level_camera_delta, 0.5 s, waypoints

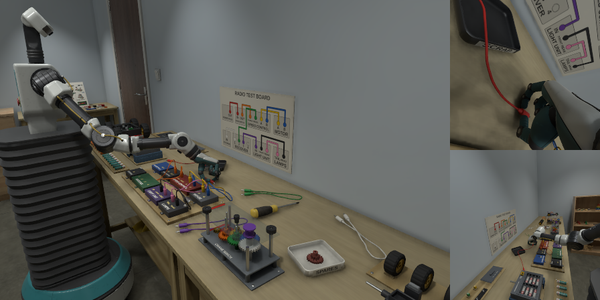R -69 529 1186, 16 92 -34, 90 0 43, 4, tips 17 33 106, 25 59 108, 6 46 61, -10 43 54, -23 43 50. Base. Camera 533, -1 31 95, 100 3 0

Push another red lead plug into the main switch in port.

R500500500500500500506t501495501i494506499m500498512r500498509l502496510 B500500500
